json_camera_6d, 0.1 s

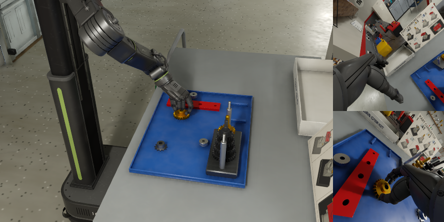R 52 -5 1327, 7 83 56, 88 21 -42, 34, tips 12 16 104, 20 63 105, 6 63 105, -8 34 55, -18 33 50. L 134 -446 1158, 4 81 58, -98 -10 20, 81, tips 13 10 103, 18 -89 104, 3 -90 105, -11 -90 102, -24 -88 86. Base. Camera 797, -4 -82 -58
{"right": {"position": [0.052, -0.005, 1.327], "rotation": [0.466, -0.524, 0.713, 0.882, 0.209, -0.423], "gripper": 0.034, "thumb": [0.012, 0.016, 0.104], "index": [0.020, 0.063, 0.105], "middle": [0.006, 0.063, 0.105], "ring": [-0.008, 0.034, 0.055], "little": [-0.018, 0.033, 0.050]}, "left": {"position": [0.134, -0.446, 1.158], "rotation": [-0.219, 0.573, -0.790, -0.975, -0.098, 0.199], "gripper": 0.081, "thumb": [0.013, 0.010, 0.103], "index": [0.018, -0.089, 0.104], "middle": [0.003, -0.090, 0.105], "ring": [-0.011, -0.090, 0.102], "little": [-0.024, -0.088, 0.086]}, "base": [0.000, 0.000, 0.000]}

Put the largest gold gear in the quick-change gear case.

{"right": {"position": [0.051, -0.005, 1.328], "rotation": [0.465, -0.524, 0.714, 0.882, 0.207, -0.423], "gripper": 0.021, "thumb": [0.012, 0.022, 0.104], "index": [0.020, 0.056, 0.105], "middle": [0.006, 0.057, 0.105], "ring": [-0.008, 0.034, 0.056], "little": [-0.017, 0.033, 0.049]}, "left": {"position": [0.134, -0.446, 1.158], "rotation": [-0.219, 0.573, -0.790, -0.975, -0.098, 0.199], "gripper": 0.081, "thumb": [0.013, 0.010, 0.103], "index": [0.018, -0.089, 0.104], "middle": [0.003, -0.090, 0.105], "ring": [-0.011, -0.090, 0.102], "little": [-0.024, -0.088, 0.086]}, "base": [0.000, 0.000, 0.000]}
